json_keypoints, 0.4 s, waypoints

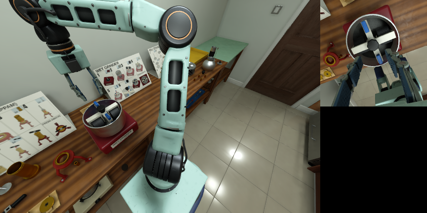R 445 26 353, 1 1 -100, -13 -99 -1, 58. Base. Camera -27 78 671, 45 -48 -75, -73 -68 0
{"arm": {"points": [444.1, 24.9, 472.8, 450.0, 64.3, 353.1, 439.5, -12.9, 352.6]}, "base": [0.0, 0.0, 0.000]}

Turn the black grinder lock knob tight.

{"arm": {"points": [443.7, 24.9, 475.4, 447.2, 64.7, 355.7, 441.5, -13.1, 355.2]}}
